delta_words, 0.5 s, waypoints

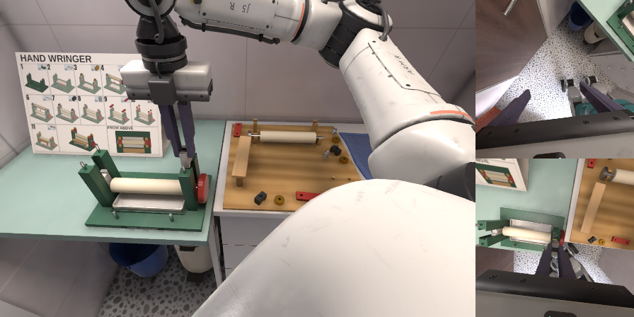R -108 277 334, 0 100 0, 100 0 -5, 15. L -388 156 -116, 0 100 0, 67 0 74, 128. Base. Head -48 42. Camera 1332, 0 67 74, 100 0 0

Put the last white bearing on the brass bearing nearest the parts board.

R down 14 close 8 L right 0
